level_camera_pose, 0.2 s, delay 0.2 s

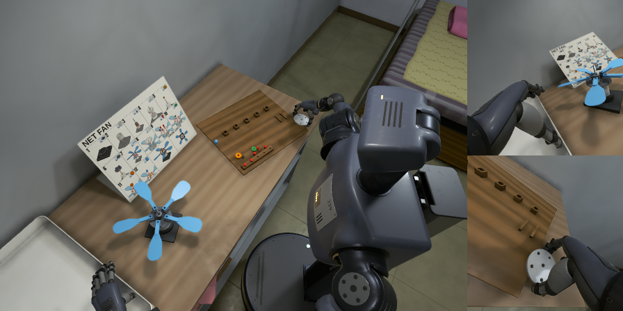R 397 1073 978, -8 100 -5, -63 -1 77, 74, tips 15 4 125, 24 93 126, 7 93 125, -10 40 60, -21 40 54. L -292 937 182, -10 82 56, 60 50 -62, 96, tips 15 12 123, 21 -106 124, 4 -106 125, -13 -107 122, -28 -104 102. Base. Camera 1088, 4 82 57, 100 -5 0
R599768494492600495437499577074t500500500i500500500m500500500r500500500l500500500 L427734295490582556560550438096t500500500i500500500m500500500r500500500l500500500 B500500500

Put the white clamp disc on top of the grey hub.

R597762494493600495437499577060t500514500i500494501m500490500r500501498l500501498 L427734296
